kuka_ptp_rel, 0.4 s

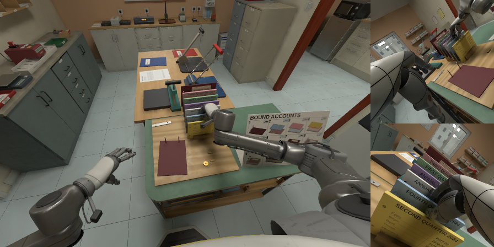R joints 29 48 -54 110 -3 -61 74, 666 -221 1029, 34 0 -94, 94 2 34, 17, tips 18 47 133, 25 80 135, 6 80 135, -11 79 131. L joints -1 65 -52 141 -25 -39 68, 415 181 1063, 39 -23 -89, -76 46 -45, 104, tips 9 10 133, 25 -112 135, 6 -113 135, -11 -113 131. Torso joints 907. Base. Head -10 48. Camera 132 -13 1604, 66 -12 -74, -17 -98 0

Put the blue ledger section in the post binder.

R: PTP_REL {A1 -0.30, A2 -0.21, A3 -0.02, A4 -0.43, A5 -0.41, A6 0.41, A7 0.09}
R: GRIP(10.3)
R: SET_thumb({thumb_x 0.5, thumb_y 3.2, thumb_z -1.9})
R: SET_index({index_x 0.0, index_y -8.1, index_z 0.0})
R: SET_middle({middle_x 0.0, middle_y -8.1, middle_z 0.0})
R: SET_ring({ring_x 0.0, ring_y -4.9, ring_z 0.0})
